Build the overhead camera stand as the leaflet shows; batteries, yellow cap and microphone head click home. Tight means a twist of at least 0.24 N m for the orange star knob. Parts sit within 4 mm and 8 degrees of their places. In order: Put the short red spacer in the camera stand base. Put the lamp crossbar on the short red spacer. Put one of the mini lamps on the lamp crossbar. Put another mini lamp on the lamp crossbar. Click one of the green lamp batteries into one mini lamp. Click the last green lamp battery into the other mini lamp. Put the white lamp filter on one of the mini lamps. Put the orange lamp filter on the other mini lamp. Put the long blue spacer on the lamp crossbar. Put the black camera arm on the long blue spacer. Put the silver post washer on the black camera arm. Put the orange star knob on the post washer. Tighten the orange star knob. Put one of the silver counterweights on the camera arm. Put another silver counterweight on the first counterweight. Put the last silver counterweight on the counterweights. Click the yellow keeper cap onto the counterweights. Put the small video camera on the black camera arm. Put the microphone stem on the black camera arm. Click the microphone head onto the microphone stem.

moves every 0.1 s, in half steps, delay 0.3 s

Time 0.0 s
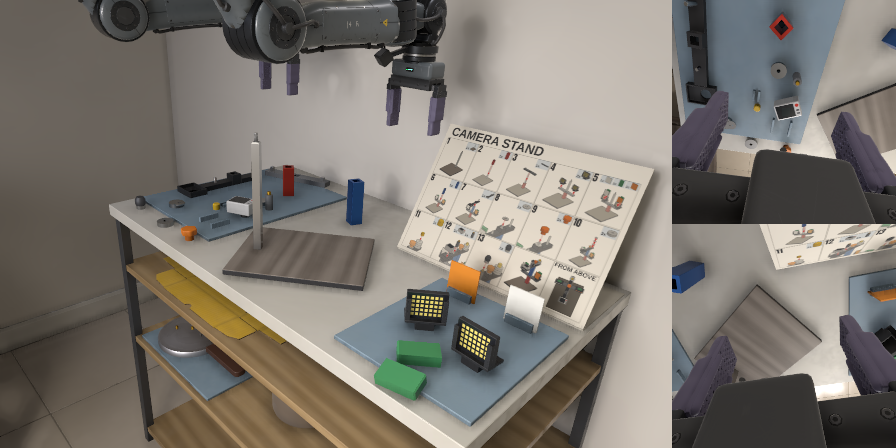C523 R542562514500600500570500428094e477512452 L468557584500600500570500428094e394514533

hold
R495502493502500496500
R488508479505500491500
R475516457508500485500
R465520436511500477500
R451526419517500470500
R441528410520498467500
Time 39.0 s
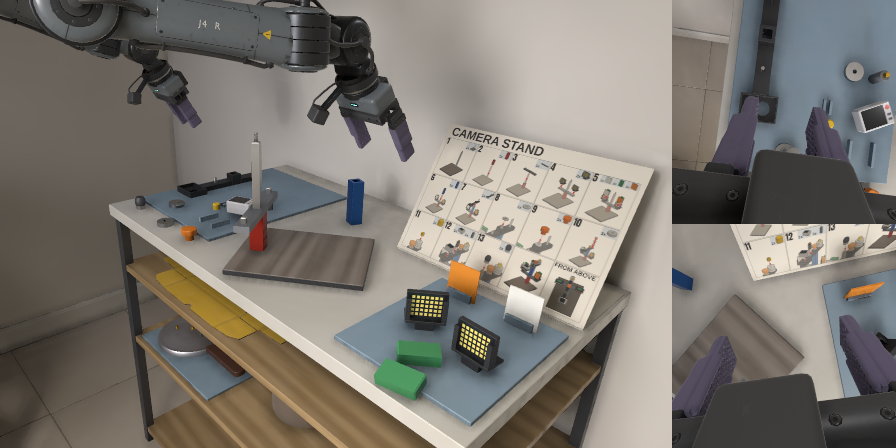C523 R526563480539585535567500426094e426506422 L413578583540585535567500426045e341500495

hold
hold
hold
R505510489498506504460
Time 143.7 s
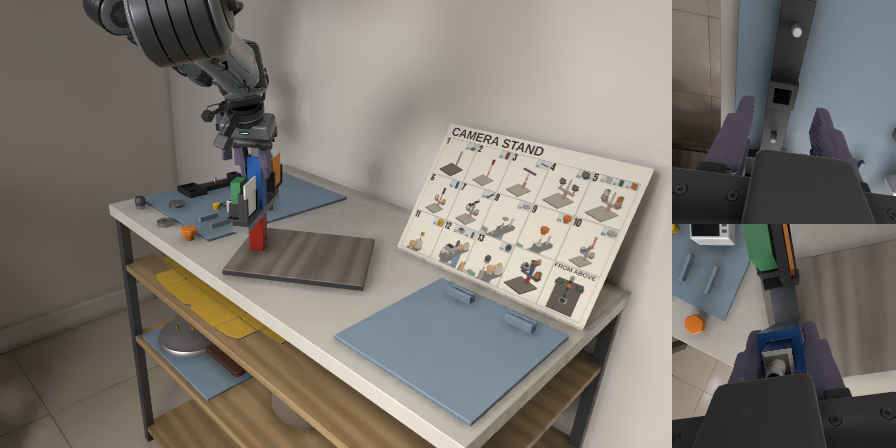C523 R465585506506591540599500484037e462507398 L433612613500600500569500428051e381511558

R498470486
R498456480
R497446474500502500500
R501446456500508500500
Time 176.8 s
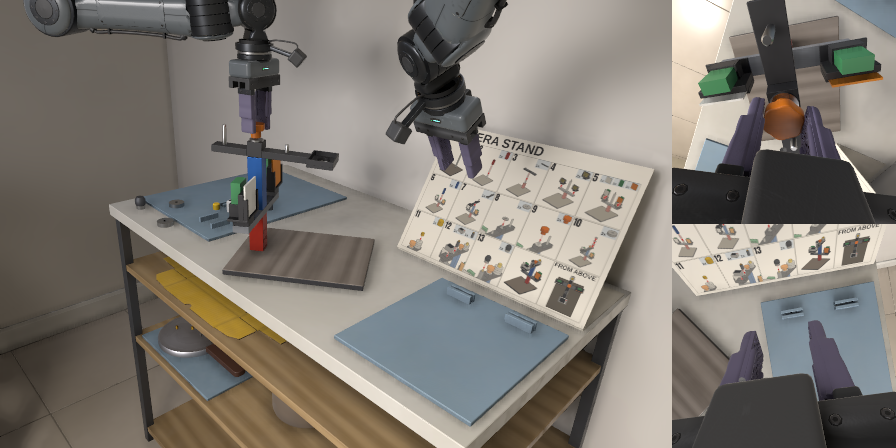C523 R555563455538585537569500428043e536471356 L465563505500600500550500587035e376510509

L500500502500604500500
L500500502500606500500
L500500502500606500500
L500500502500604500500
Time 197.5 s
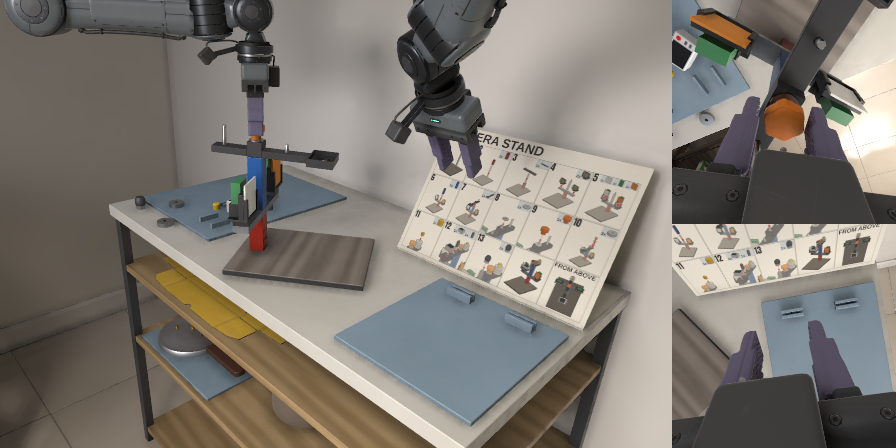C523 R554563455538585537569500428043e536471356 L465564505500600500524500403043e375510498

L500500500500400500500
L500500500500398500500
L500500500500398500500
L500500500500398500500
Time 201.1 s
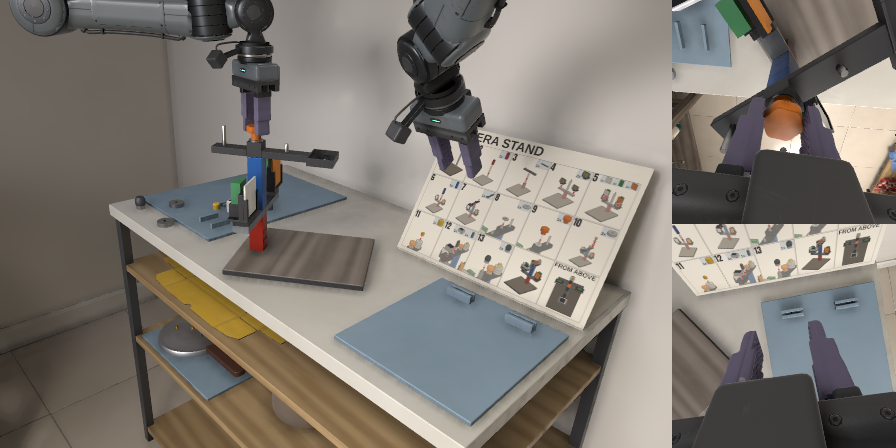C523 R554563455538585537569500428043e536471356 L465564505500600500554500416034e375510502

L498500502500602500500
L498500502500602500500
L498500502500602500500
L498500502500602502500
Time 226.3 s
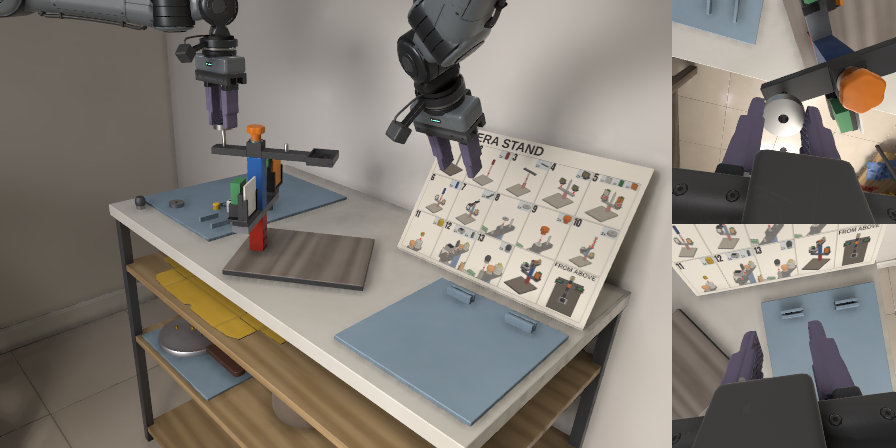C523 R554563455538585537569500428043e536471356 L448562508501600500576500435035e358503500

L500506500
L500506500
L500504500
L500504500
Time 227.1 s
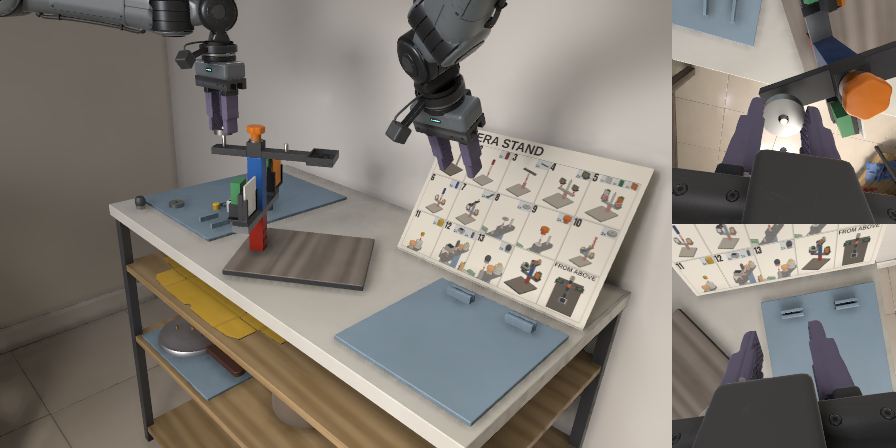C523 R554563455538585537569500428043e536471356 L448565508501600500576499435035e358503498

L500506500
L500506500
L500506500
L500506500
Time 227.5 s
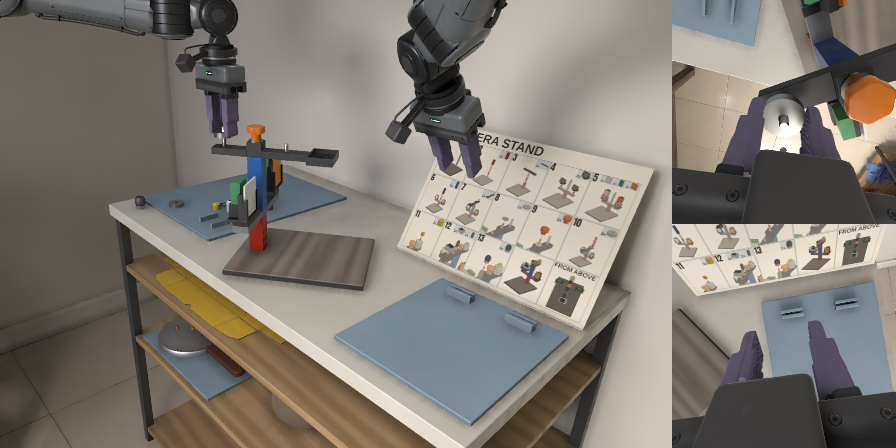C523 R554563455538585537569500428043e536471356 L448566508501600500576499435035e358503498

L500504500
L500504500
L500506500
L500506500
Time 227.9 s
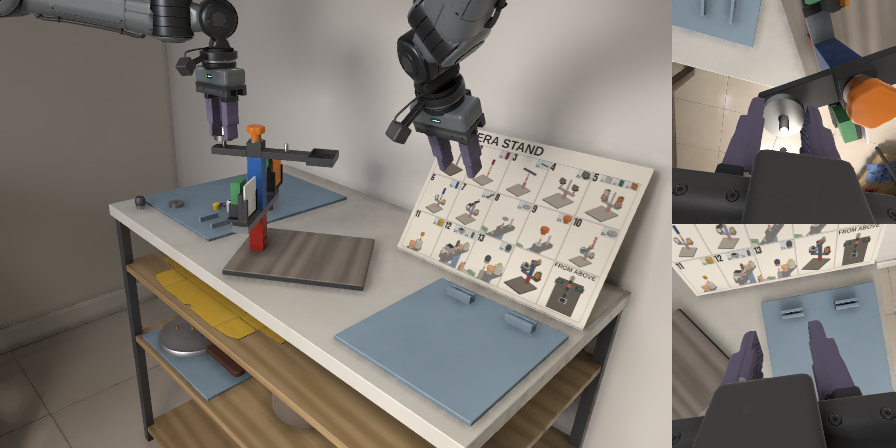C523 R554563455538585537569500428043e536471356 L448568508501600500576499435035e359503497

L500506500
L500506500
L500506500
L500506500
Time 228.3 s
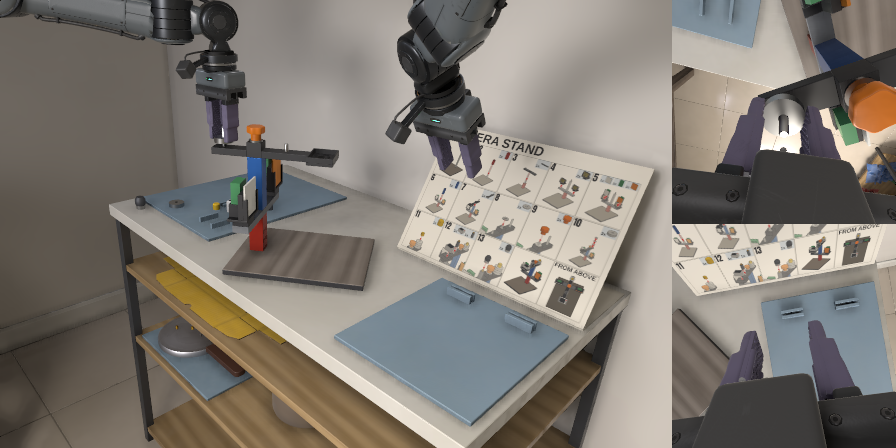C523 R554563455538585537569500428043e536471356 L448569508501600500576499435035e359503497

L500506500
L500504500
L500504500
L500506500
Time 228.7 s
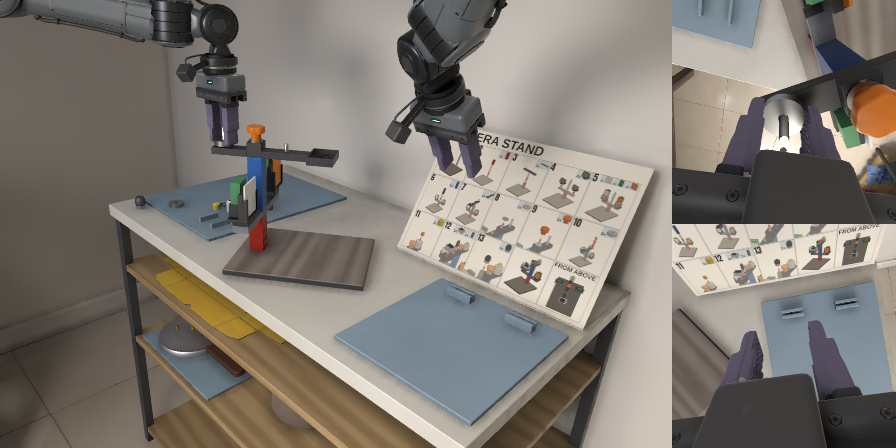C523 R554563455538585537569500428043e536471356 L448570508501600500576499435035e359503496

L500508500
hold
hold
L500506500500500500500
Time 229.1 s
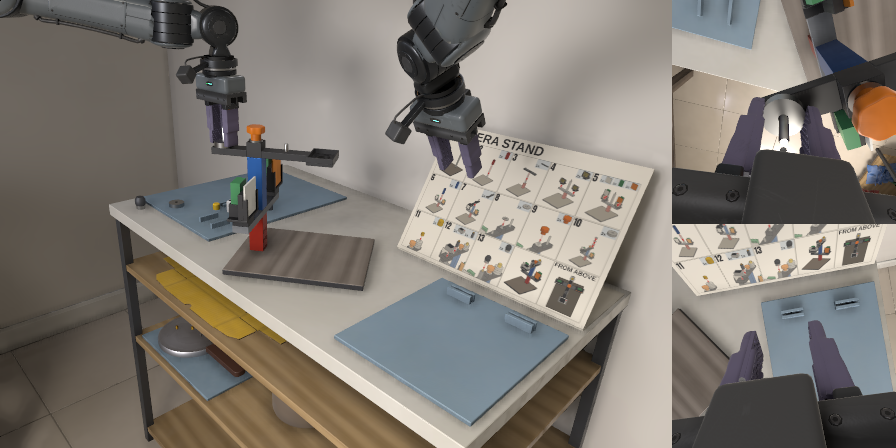C523 R554563455538585537569500428043e536471356 L448571508502600500576499435035e359503496

hold
L498504500502500502500
hold
L500500500498500498500
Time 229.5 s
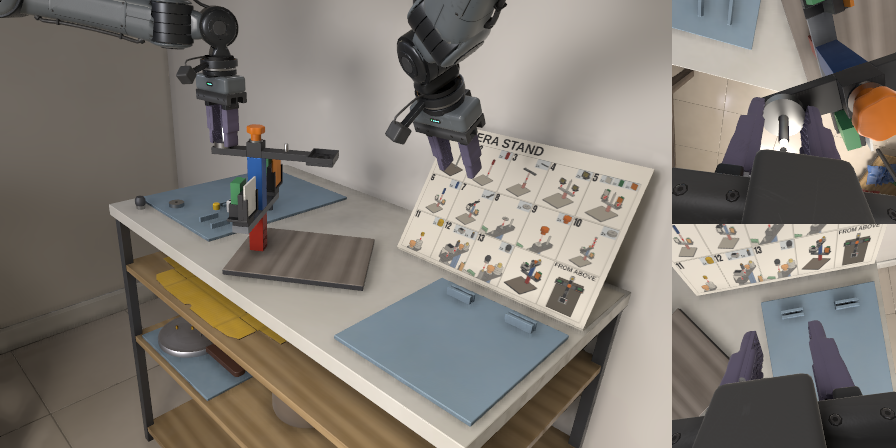C523 R554563455538585537569500428043e536471356 L448571508501600501576499435035e359503497

hold
hold
hold
hold
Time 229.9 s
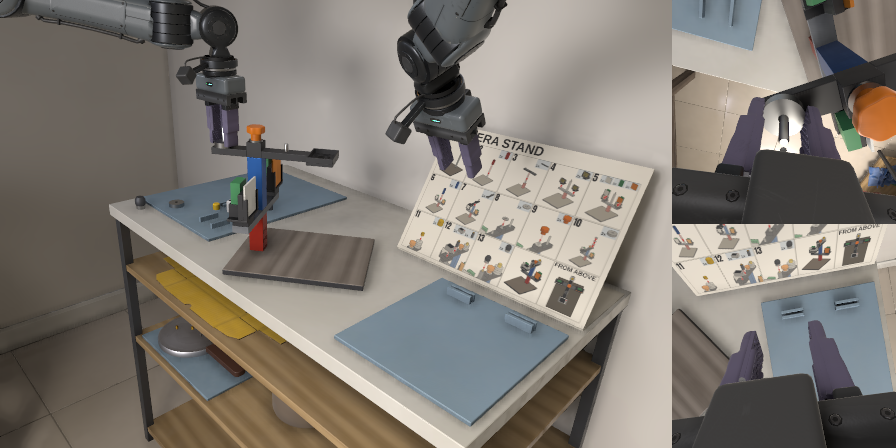C523 R554563455538585537569500428043e536471356 L448571508502600501576499435035e359503497

L500502500
L500506500
L500512500
L500500500
hold
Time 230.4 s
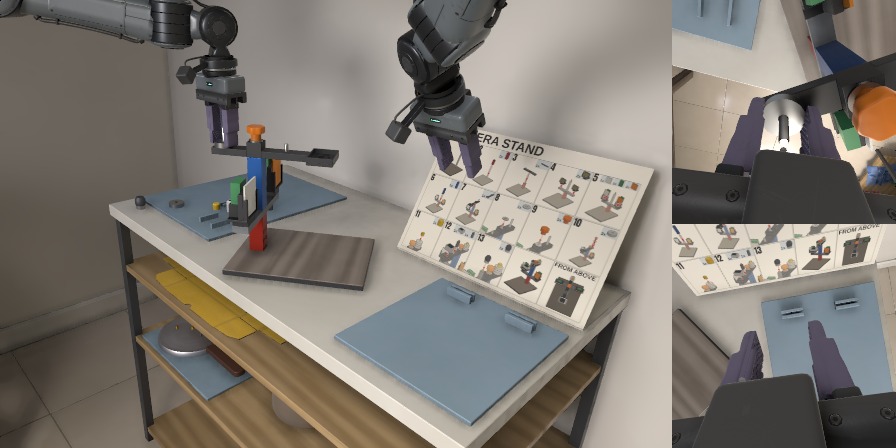C523 R554563455538585537569500428043e536471356 L448571508502600501576499435035e359503496

hold
hold
hold
hold
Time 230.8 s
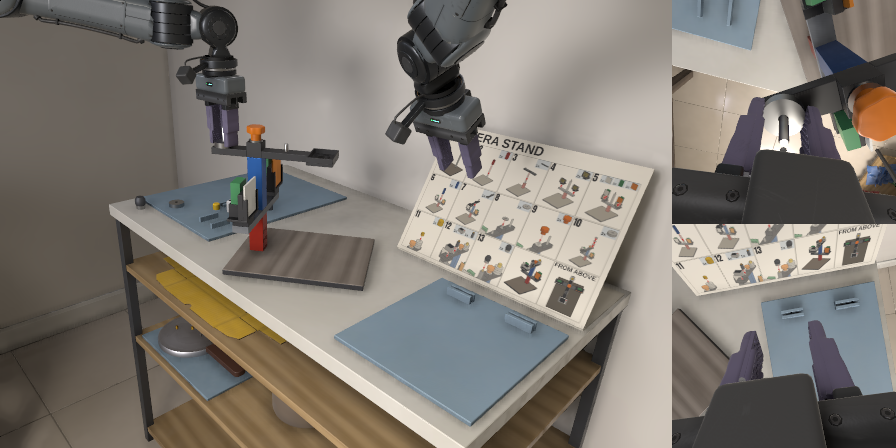C523 R554563455538585537569500428043e536471356 L448571508502600501576499435035e359503496

L500488500500500502500
L500478500
L502472502
L502470500
L502470502500500502500
L500470502
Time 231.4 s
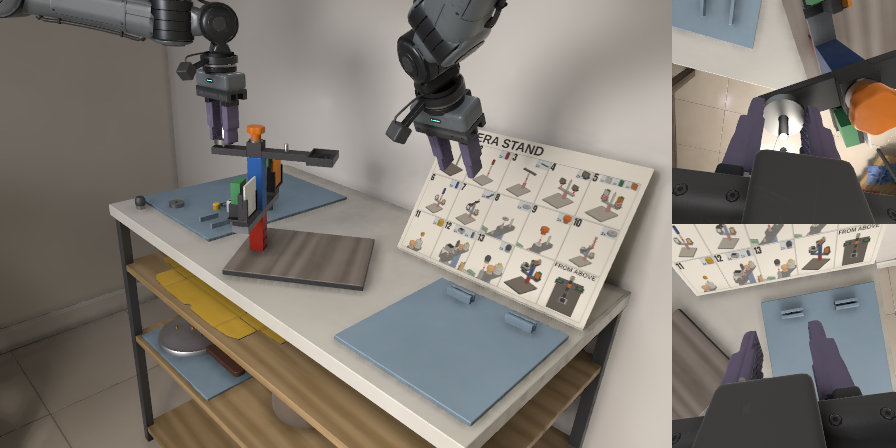C523 R555563455538585537569500428043e536471356 L448569508501600501576500435035e359503498

L500474502
L502480502
L500488500
L500496500
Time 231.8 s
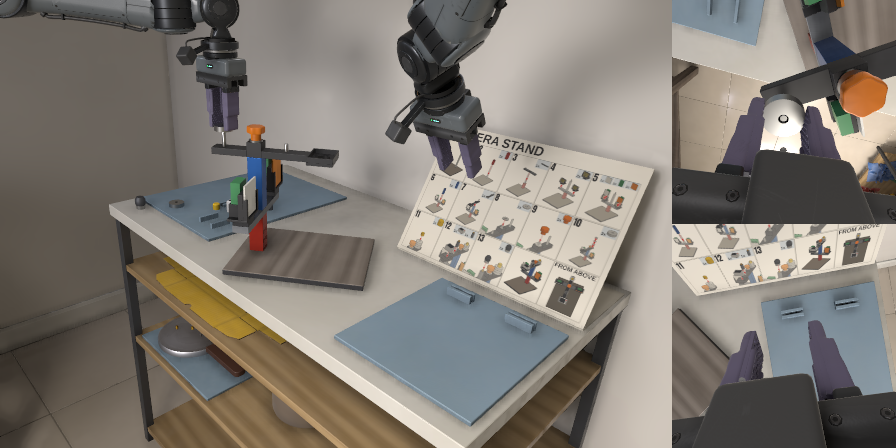C523 R554563455538585537569500428043e536471356 L449562508500600501576500435035e359503501

hold
hold
hold
L500504498
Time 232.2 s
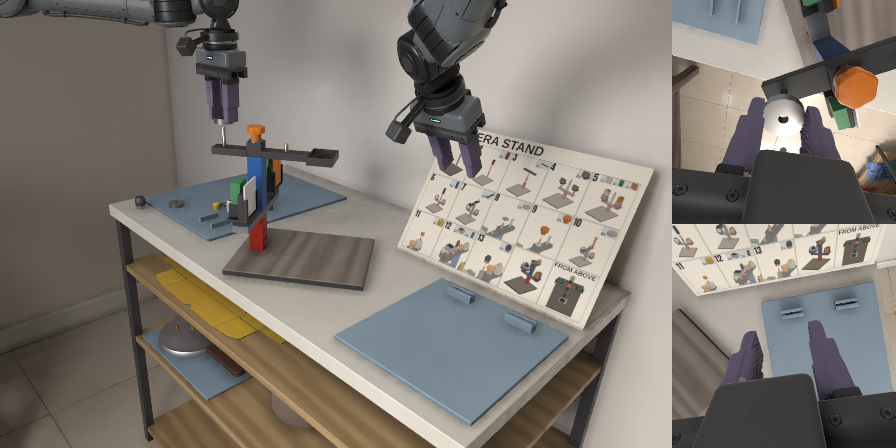C523 R554563455538585537569500428043e536471356 L449559508500600501576500435035e359503503

L498508498
L498510498
L500510498
L500510498
L500508500
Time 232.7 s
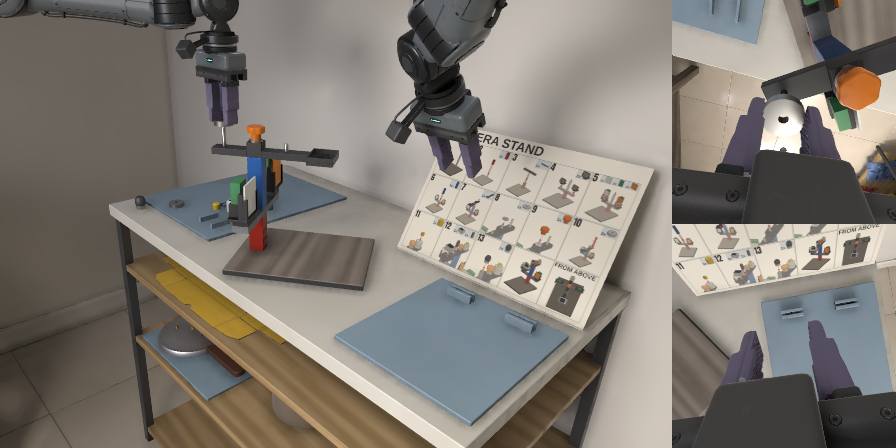C523 R554563455538585537569500428043e536471356 L448561508500600501576500435035e359503502

hold
hold
hold
L500510500
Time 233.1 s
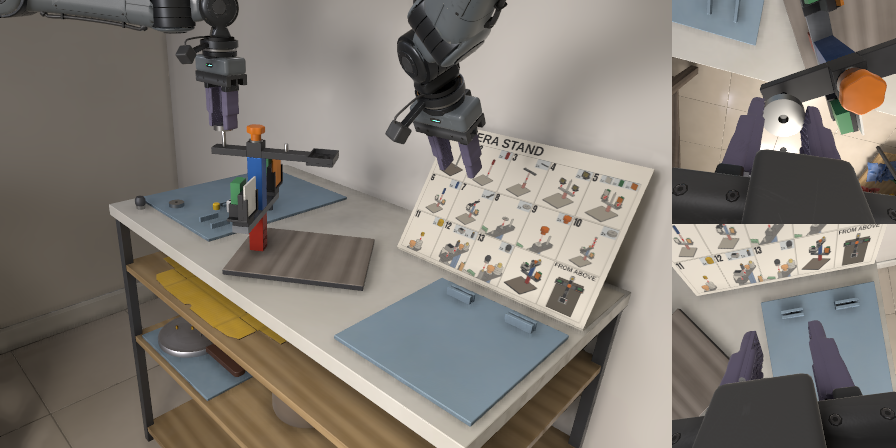C523 R554563455538585537569500428043e536471356 L448563508500600501576500435035e359503502

L500524500
L500530500
L500530500
L500524500
L500518500500500500511
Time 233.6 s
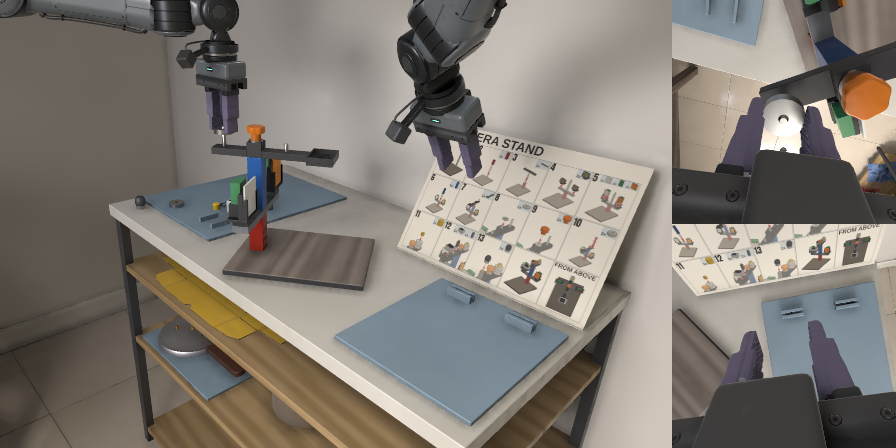C523 R554563455538585537569500428043e536471356 L448565508500600501576500435035e359503500

hold
hold
hold
hold
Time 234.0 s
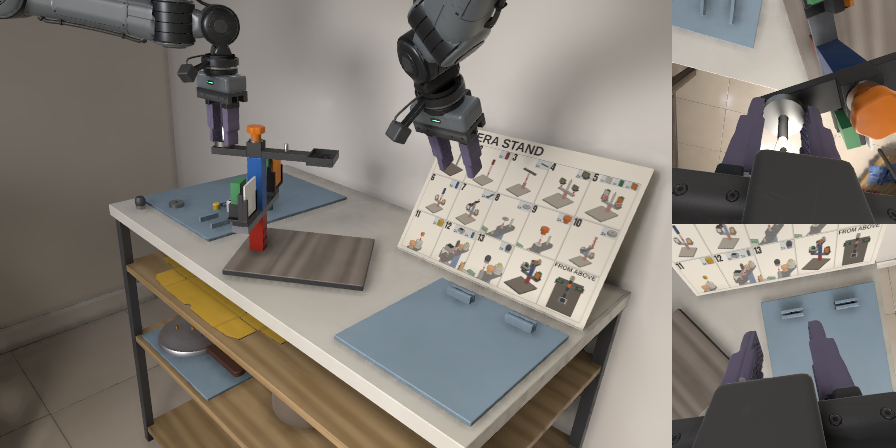C523 R554563455538585537569500428043e536471356 L448571508500600501576500435035e360504498

hold
L500498500
L500484500
L501470508500500500512
L504470538500492500500
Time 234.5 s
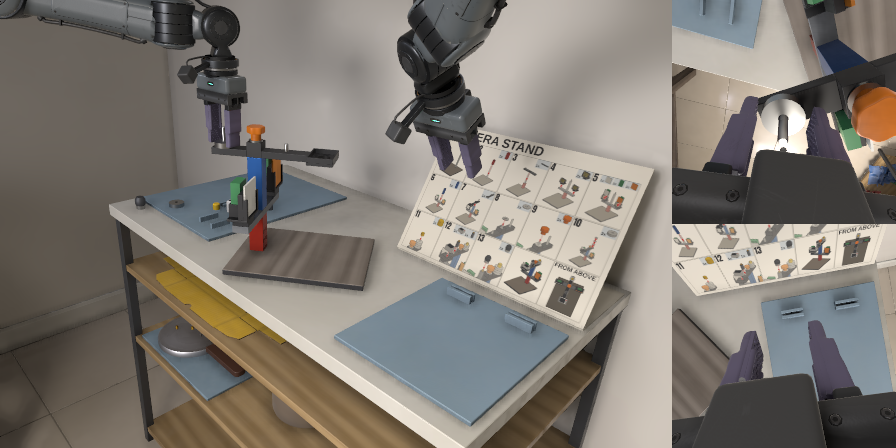C523 R554563455538585537569500428043e536471356 L448571508500600501576500435046e360504498

L510480569500484500500
L515502595500478500500
L514526609500474500500
L514556605500472500500
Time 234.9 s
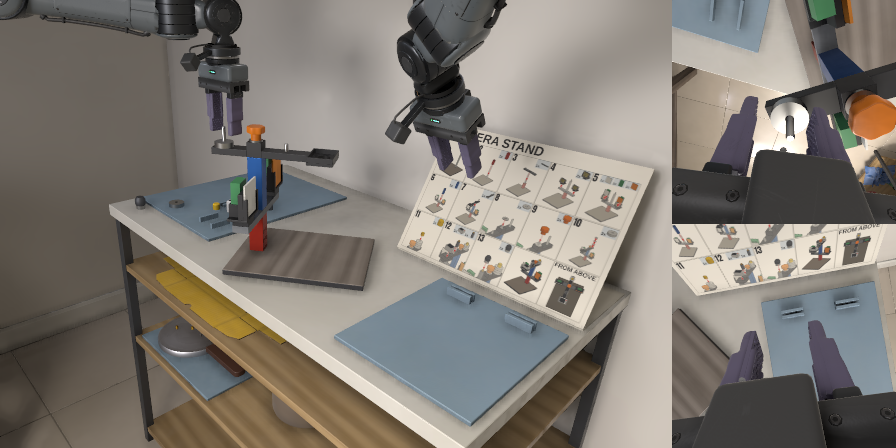C523 R554563455538585537569500428043e536471356 L449565513500600501578500438046e360504497

L511578593500472502500
L510590587502472502500
L510592585502472500500
L512594585502474500500
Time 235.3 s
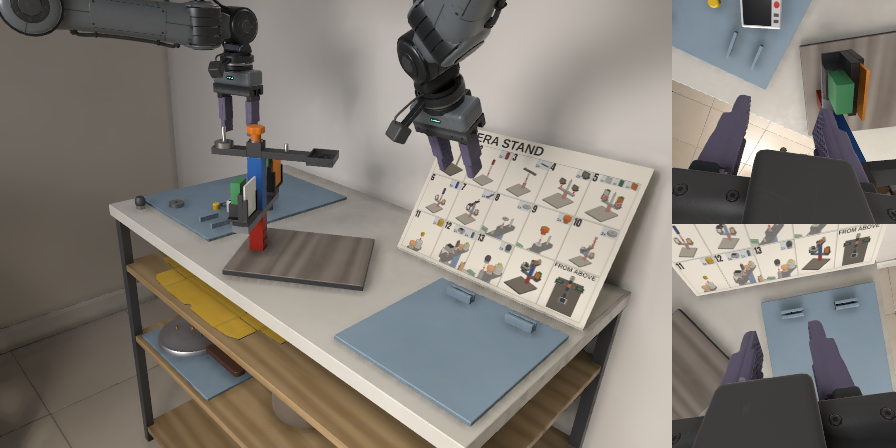C523 R554563455538585537569500428043e536471356 L452571533500600500588500452058e375509487

L511592583502474500500
L509590583502474500500
L511586579502474500500
L510572567502478500500
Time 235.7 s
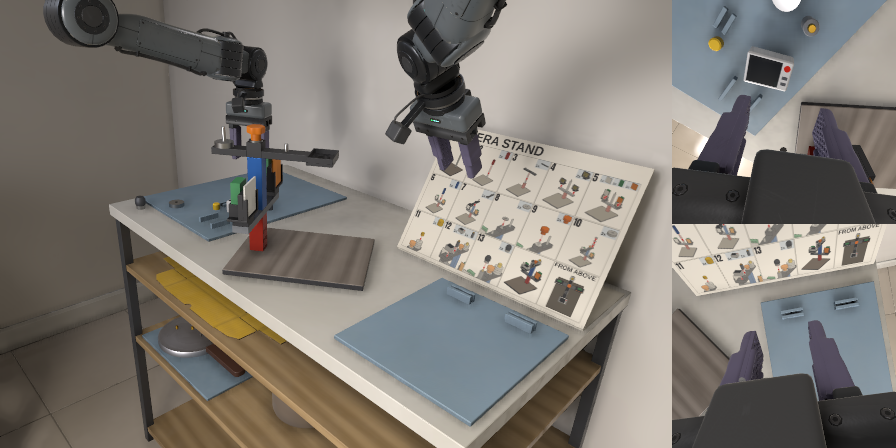C523 R554563455538585537569500428043e536471356 L454594554500600499596500474058e395513489

L508558555502484500500
L504540538502488500500
L503524526502492500500
L499512512
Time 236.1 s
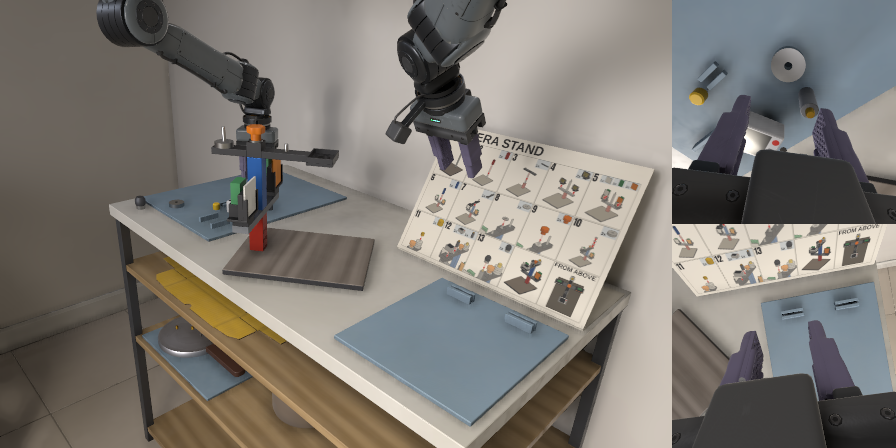C523 R555563455538585537569500428043e536471356 L456612569500600499600500491058e412514502

hold
hold
hold
L500516502
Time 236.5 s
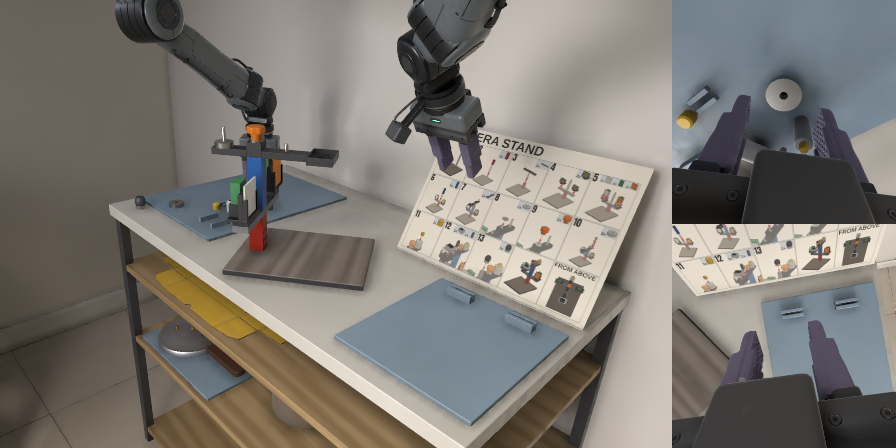C523 R554563455538585537569500428043e536471356 L457617574500600500600500496058e417512510

L500532502
L500538500500502500500
L500538500
L500532500
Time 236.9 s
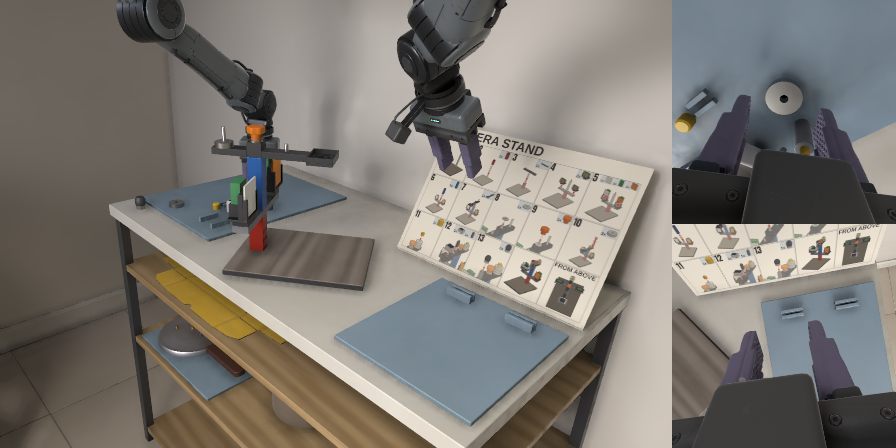C523 R554563455538585537569500428043e536471356 L457619574500600500600500496058e417512511

L500522502
L500512500
hold
hold
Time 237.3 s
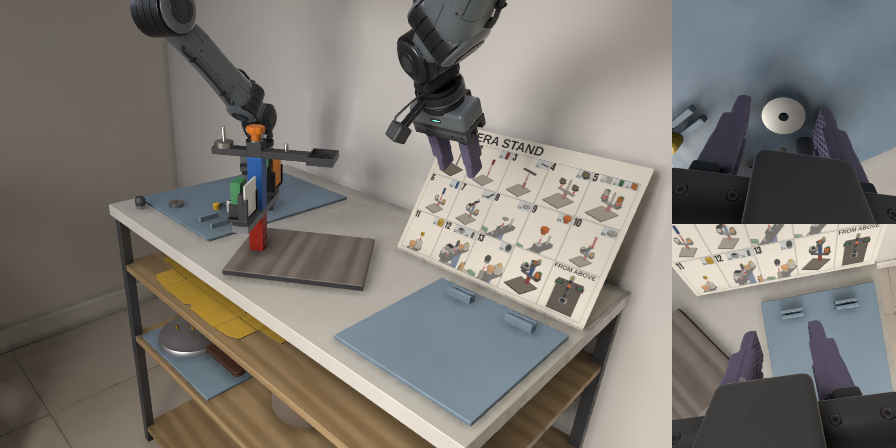C523 R554563455538585537569500428043e536471356 L457627574500600500600500495058e421510518

L500500500500500500460
L500500500500500500460
L500500500500500500460
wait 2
L500500500500500500460
L500498500500500500490
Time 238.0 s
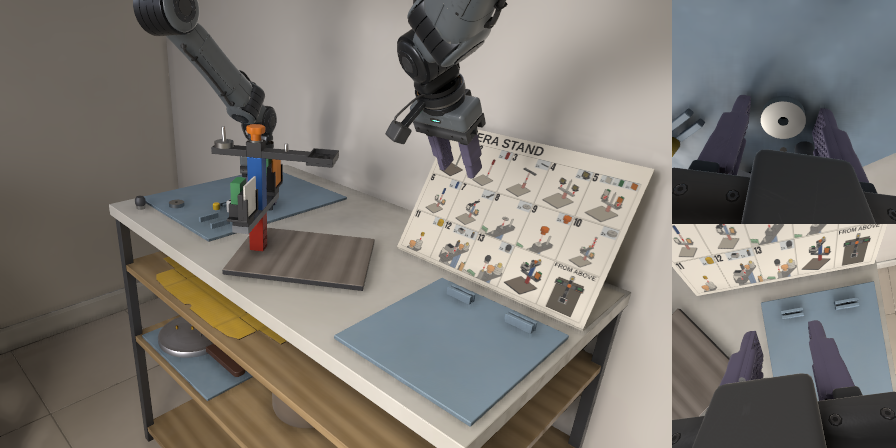C523 R554563455538585537569500428043e536471356 L457627574500600500600500495058e422509520

L500498500500500500490
L500500500500500500490
hold
hold
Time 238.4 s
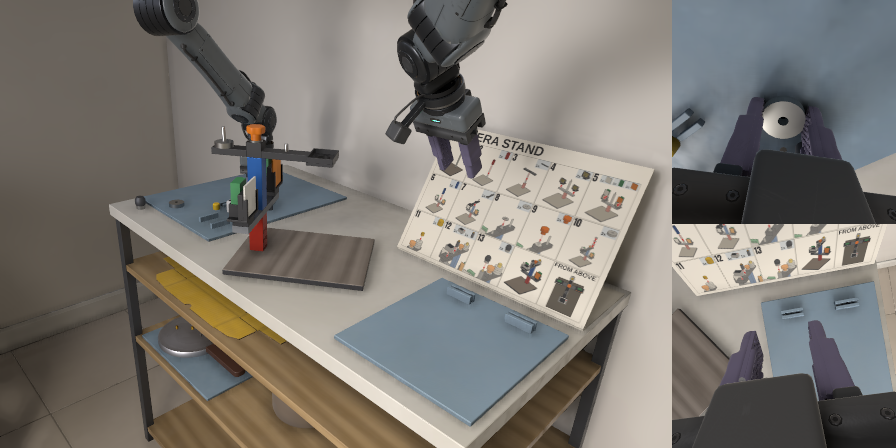C523 R554563455538585537569500428043e536471356 L457627574500600500600500495036e422509520

hold
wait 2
L500484500
L500464500
L500442498
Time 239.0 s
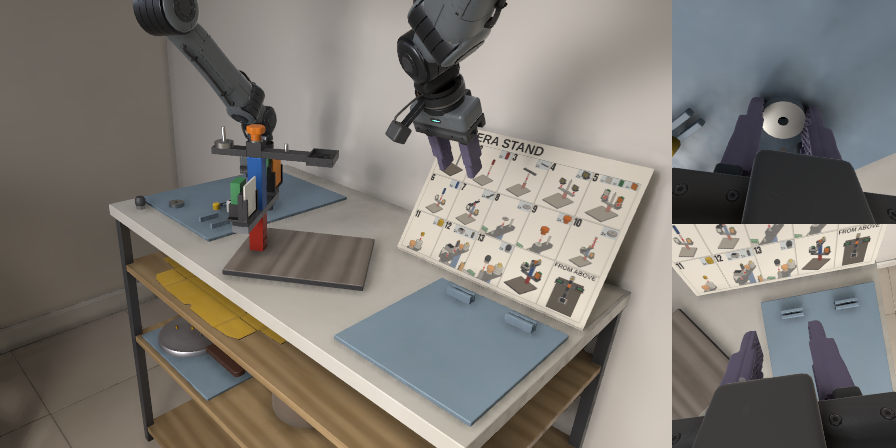C523 R554563455538585537569500428043e536471356 L457627574500600500600500495036e422509520

L500420500500502500500
L502398500
L500384500500504500500
L500378498
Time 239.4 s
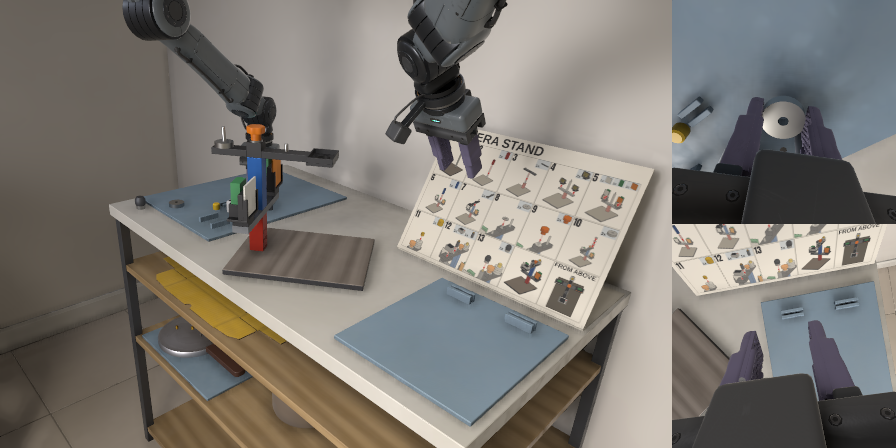C523 R554563455538585537569500428043e536471356 L457620574500600500600500495036e418512512

L499378492498504502500
L497382474498504502500
L495392452498504500500
L489412423498506500500
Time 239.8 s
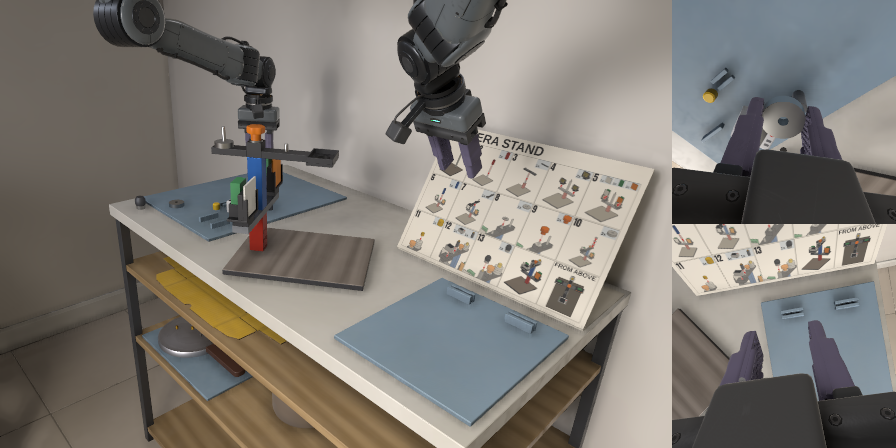C523 R554563455538585537569500428043e536471356 L457595574500600501600500493036e409514502

L489432403500506500500
L485452387500504500500
L484466381498504500500
L484474379498504500500
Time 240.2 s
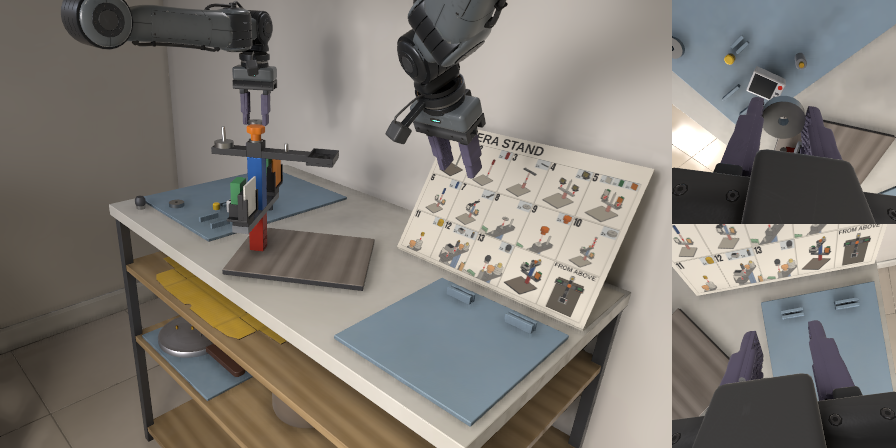C523 R554563455538585537569500428043e536471356 L456572564500600501599500489036e395514498

L486474379498504500500
L485474383498504500500
L485476389500504500500
L489482403500504500500
